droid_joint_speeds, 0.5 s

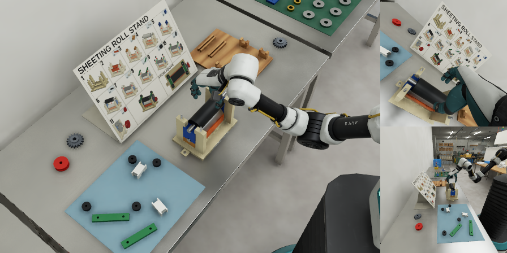R joints 26 24 110 6 -102 28, 503 -386 172, -1 -2 -100, 88 -48 0, 61, tips 15 9 124, 24 84 126, 6 85 126, -10 41 66, -22 39 59. Torso joints 344. Base. Camera 435 455 1233, 8 -57 -82, -99 -14 0

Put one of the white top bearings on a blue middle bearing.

[0.20, -0.33, -0.23, -0.30, 0.04, -0.19, 0.52, 0.000, 0.011, 0.000, 0.000, -0.008, 0.000, 0.000, -0.009, 0.000, 0.000, -0.002, 0.000, 0.002, 0.000, 0.002, 0.000, 0.000, 0.000, 0.000]
